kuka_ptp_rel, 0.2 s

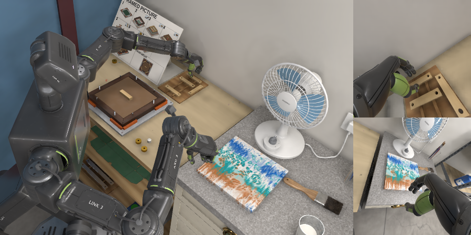R joints 93 30 -74 108 67 -86 56, 492 -38 227, 0 0 -100, 94 34 0, 33, tips 15 23 124, 23 71 125, 6 71 125, -10 40 66, -21 39 60. L joints 78 76 -92 70 54 -47 59, 515 657 49, 9 9 -99, -69 -71 -12, 27, tips 15 -26 124, 23 -68 125, 6 -68 125, -10 -41 66, -22 -39 60. Torso joints 380. Base. Camera 341 -831 1191, 5 71 -70, 100 1 8

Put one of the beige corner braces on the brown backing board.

R: GRIP(33.7)
L: PTP_REL {A1 -1.75, A2 -0.61, A3 -0.38, A4 -0.77, A5 -0.77, A6 1.78, A7 1.58}
L: GRIP(27.4)
